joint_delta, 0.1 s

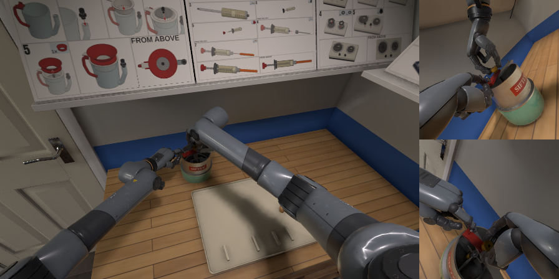R joints 42 27 -31 70 37 -59 11, 740 -173 171, 0 0 -100, 94 33 0, 22, tips 17 28 123, 25 66 124, 6 67 124, -13 40 66. L joints 46 16 -56 59 52 -13 -4, 722 -72 119, 32 -34 -89, -61 64 -46, 0, tips 35 -77 94, 30 -110 120, 6 -40 65, -13 -37 60. Torso joints 839. Base. Camera 146 -28 743, 71 -25 -66, -33 -94 0

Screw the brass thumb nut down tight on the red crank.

R562515507405735494160493t500504500i500496500m500495500r500500501 L509495489482513493495500t500500500i499512503m500500500r500500500 B500500500
